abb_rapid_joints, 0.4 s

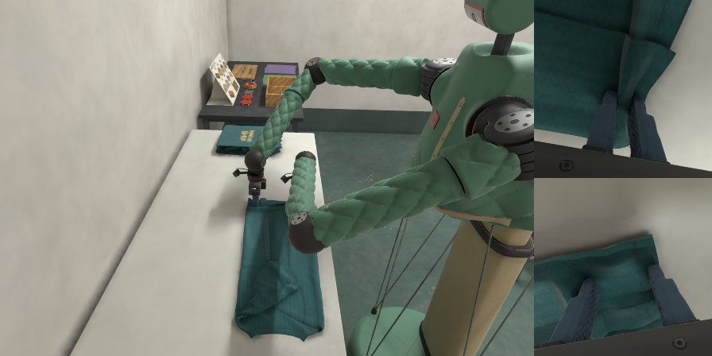R joints 82 45 -117 99 77 -58 -121, 726 -265 17, 0 0 -100, 0 -100 0, 50. L joints 58 3 -96 95 56 -86 95, 525 -270 17, 1 0 -100, 0 -100 0, 14. Torso joints 828. Base. Camera 617 982 936, 4 -84 -54, -100 -6 1
T_ROB_R: MoveAbsJ [81.7,45.1,-117.5,98.8,77.2,-58.2,-121.0], vmax, fine, tool0;
T_ROB_R: g_MoveTo 49.5;
T_ROB_L: MoveAbsJ [57.8,2.7,-96.0,94.8,56.4,-86.0,94.8], vmax, fine, tool0;
T_ROB_L: g_MoveTo 13.9;
Set_torso [828.4];
Set_base [0.0,0.0,0.0];

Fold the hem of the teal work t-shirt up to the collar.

T_ROB_R: MoveAbsJ [81.0,48.2,-115.2,98.5,81.4,-54.9,-126.9], vmax, fine, tool0;
T_ROB_R: g_MoveTo 49.7;
T_ROB_L: MoveAbsJ [57.7,2.6,-96.1,94.6,56.4,-85.9,94.8], vmax, fine, tool0;
T_ROB_L: g_MoveTo 11.5;
